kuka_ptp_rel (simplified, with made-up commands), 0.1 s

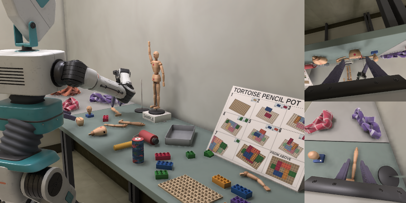R joints 61 22 -49 63 -116 67 -20, 690 -119 60, 41 41 -82, 71 -70 0, 40. L joints -18 16 -27 138 -164 51 -11, 383 12 61, 67 -60 -44, 67 74 0, 83. Torso joints 295. Base. Camera -1119 -974 576, 92 31 -24, 32 -95 -1

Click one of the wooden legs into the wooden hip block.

R: PTP_REL {A1 -0.01, A2 -0.05, A3 -0.03, A4 -0.06, A5 -0.03, A6 -0.04, A7 -0.01}
L: PTP_REL {A1 -0.09, A2 -0.02, A3 -0.05, A4 -0.28, A5 0.07, A6 -0.56, A7 -0.08}
